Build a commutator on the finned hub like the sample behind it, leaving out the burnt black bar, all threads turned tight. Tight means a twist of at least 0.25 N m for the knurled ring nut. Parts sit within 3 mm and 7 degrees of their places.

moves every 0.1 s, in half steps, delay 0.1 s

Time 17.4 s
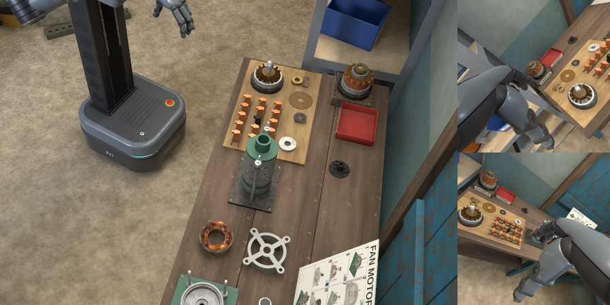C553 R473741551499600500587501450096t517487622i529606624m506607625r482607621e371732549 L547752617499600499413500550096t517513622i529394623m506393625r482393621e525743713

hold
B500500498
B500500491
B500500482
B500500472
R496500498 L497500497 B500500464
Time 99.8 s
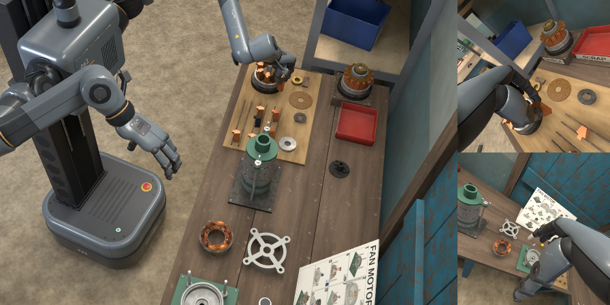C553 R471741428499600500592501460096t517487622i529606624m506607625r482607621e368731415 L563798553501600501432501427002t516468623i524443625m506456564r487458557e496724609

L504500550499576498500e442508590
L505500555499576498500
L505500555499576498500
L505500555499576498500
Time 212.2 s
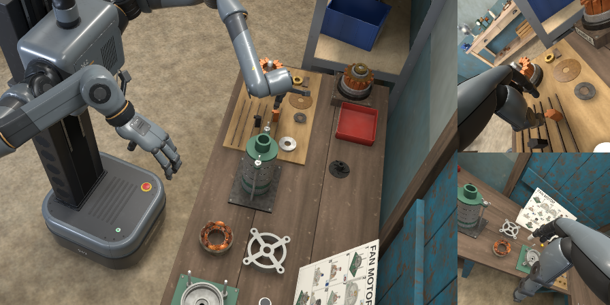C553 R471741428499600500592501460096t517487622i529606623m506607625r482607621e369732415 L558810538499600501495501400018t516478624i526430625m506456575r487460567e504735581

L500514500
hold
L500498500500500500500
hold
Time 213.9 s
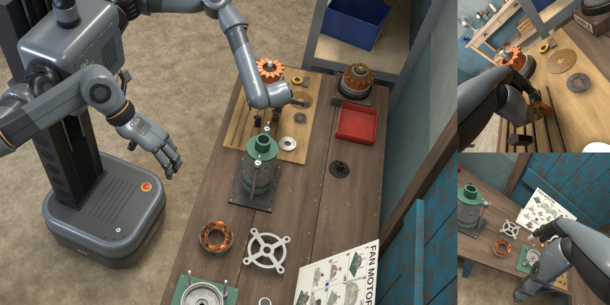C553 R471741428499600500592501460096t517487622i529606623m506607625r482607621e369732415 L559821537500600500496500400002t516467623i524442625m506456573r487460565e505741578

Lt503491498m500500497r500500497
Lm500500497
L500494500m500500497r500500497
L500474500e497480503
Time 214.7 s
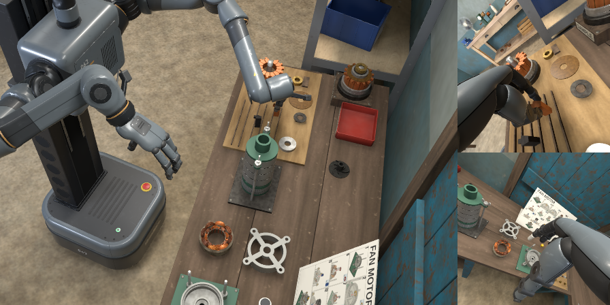C553 R471741428499600500592501460096t517487622i529606623m506607625r482607621e369732415 L559813537500600500496500400002t516467623i524442625m506456567r487460559e504736580

L498408535500556500500e477436580
L498436561502568499500e467448606
L498468584502570499500m500499499r500499499e458470626
L496490601500568500500e445490636
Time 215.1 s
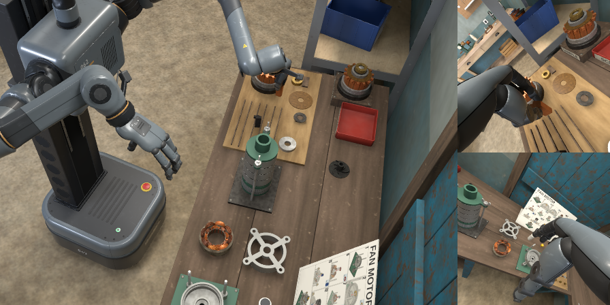C553 R471741427499600500592501460096t517487622i529606623m506607625r482607621e369732415 L559793543501600500466501406002t516467624i524442625m506456564r487459558e500724597

L497498608500564500500e429500639
L496502611500562500500e416512632
L495500612499564498500e401520623
L495500612499564498500
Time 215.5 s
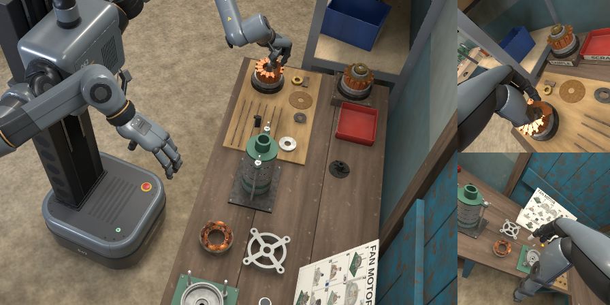C553 R471741428499600500592501460096t517487622i529606623m506607625r482607621e369732415 L559791568502600500421502439002t516467623i524442625m506455563r487458557e485723626

L495502609500560500500
L498516597499554498500
L499530575499546498500
L499536544500526500500
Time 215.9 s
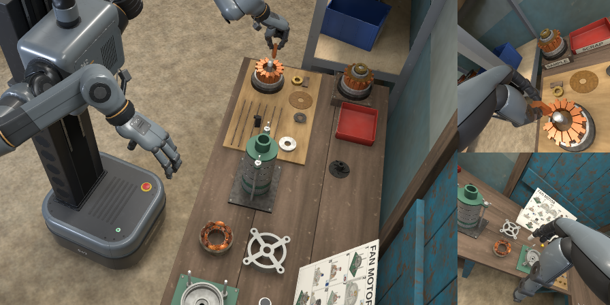C553 R471741428499600500592501460096t517487622i529606623m506607625r482607621e369731415 L558792588503600499403502475002t516467623i524442625m506455563r487458557e463728645

L500534516500508500500
L501520502
L500506500500500500500
hold
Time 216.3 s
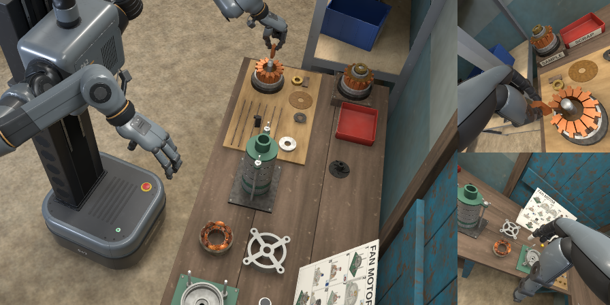C553 R471741428499600500592501460096t517487622i529606623m506607625r482607621e369731415 L559799596503600498400503491002t516467623i524442625m506455563r487458557e460729647

hold
hold
hold
L502502496501498502500
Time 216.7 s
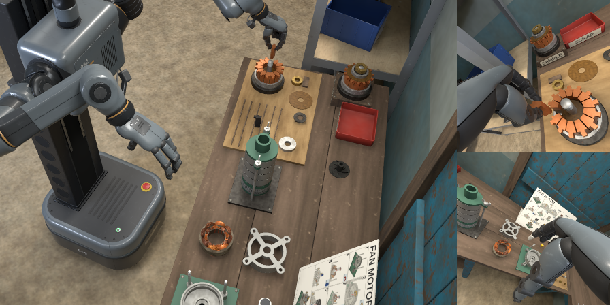C553 R471741428499600500592501460096t517487622i529606623m506607625r482607621e369731415 L558799596503600498400503491002t516467623i524442625m506455563r487458557e460729647

L502506496501496502500
L500516497
L500528500
L500532500
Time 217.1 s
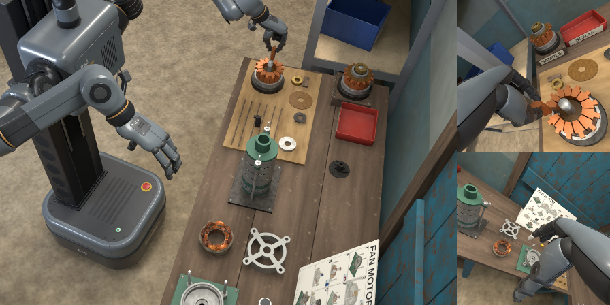C553 R471741428499600500592501460096t517487622i529606623m506607625r482607621e369731415 L559802596502600499401502490002t516467623i524442625m506455563r487458557e461729646

L497532497
L498522491
L496514488
L497510490
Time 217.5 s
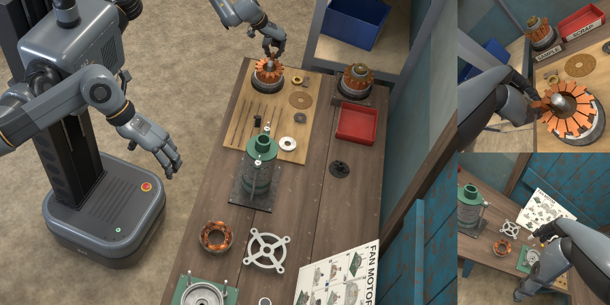C553 R471741428499600500592501460096t517487622i529606623m506607625r482607621e369731415 L559808595502600499401502490002t516467623i524442625m506455563r487458557e463730645

L498508494t504490497r500499499
L500508500
L500508500
L500504500
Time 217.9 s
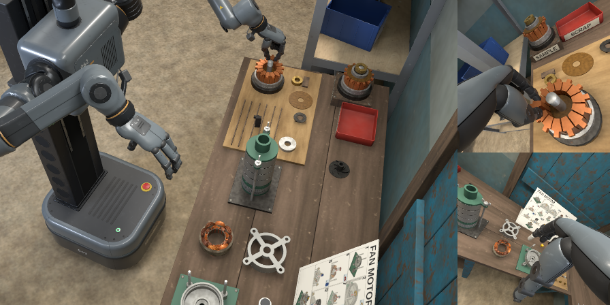C553 R471741428499600500592501460096t517487622i529606623m506607625r482607621e369731415 L558810594502600499401502490002t517467623i524442625m506455563r486457556e465730645

hold
hold
L500500500
hold
hold
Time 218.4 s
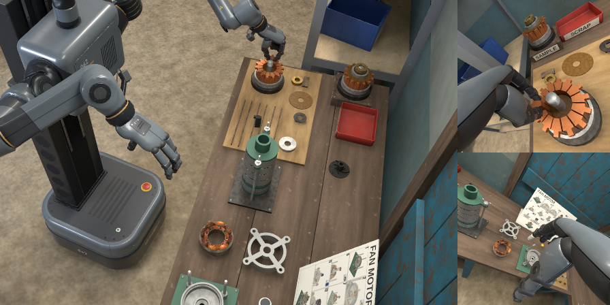C553 R471741428499600500592501460096t517487622i529606623m506607625r482607621e369731415 L558810594502600499401502490002t517467623i524442625m506455563r486457556e465730645

hold
Lt502492498i499509497
L500502500t501497499i500504499
Lt500501500i500499500
Li500499500
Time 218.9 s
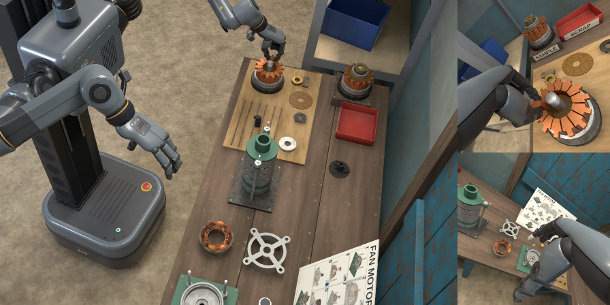C553 R471741428499600500592501460096t517487622i529606623m506607625r482607621e369731415 L558810594502600499401502490003t516467623i525441625m506455563r486457556e465730645

Lt500502500i500498500
Lt500503500i500498500
Lt500506500i500494500m500500501r500500501
Lt501513500i501487499m500501505r500501505
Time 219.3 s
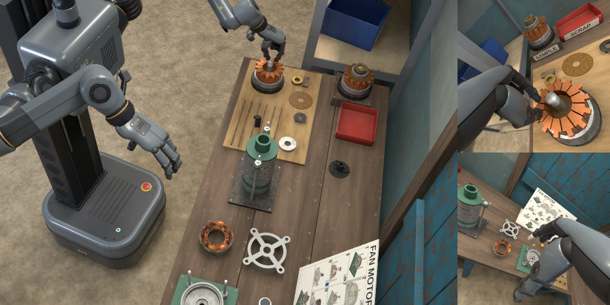C553 R471741428499600500592501460096t517487622i529606623m506607625r482607621e369731415 L558810593502600499401502490004t516468623i525440625m506455563r486457556e465730645

Lt501518500i502482499m500500506
Lt501518500m500500506r500501505
L500502500t501515500i501495500m500500506r500501505
Lt501514500i500502500m500500505r500501505
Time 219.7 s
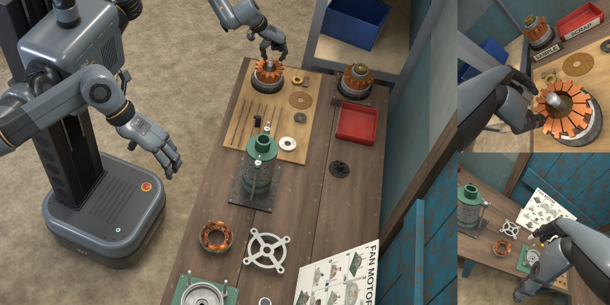C553 R471741428499600500592501460096t517487622i529606623m506607625r482607621e369731415 L559810594502600499401502490025t516480622i526422624m506455569r487458561e465730645

Li500503501m500501504r500501504
Lt501512501
L496498498
L495484497m500500501r500500501
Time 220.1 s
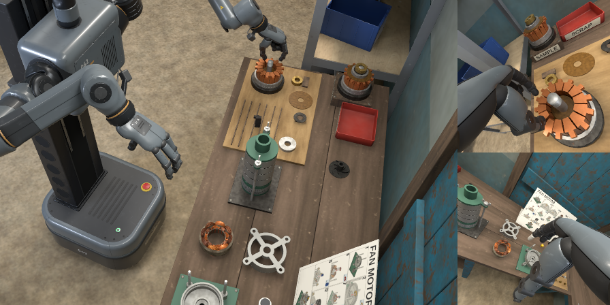C553 R471741428499600500592501460096t517487622i529606623m506607625r482607621e369731415 L559810594502600499401502490026t516483622i526425625m506456574r487459566e465730645

L498468494t501506501
L512456480t500493501
L529454459500498500500t500490500
L544468437501496502500
